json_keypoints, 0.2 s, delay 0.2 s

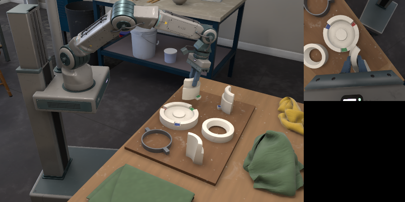R 621 -79 949, -18 -11 -98, -52 86 0, 20. Base. Camera 533 -1280 1615, -7 84 -54, 100 9 1
{"arm": {"points": [642.5, -65.8, 1066.7, 630.8, -96.0, 949.5, 610.3, -62.0, 949.5]}, "base": [0.0, 0.0, 0.000]}

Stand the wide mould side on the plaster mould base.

{"arm": {"points": [630.9, -91.0, 1068.7, 626.3, -118.1, 951.4, 609.1, -107.9, 951.4]}, "base": [0.2, 0.0, 0.000]}
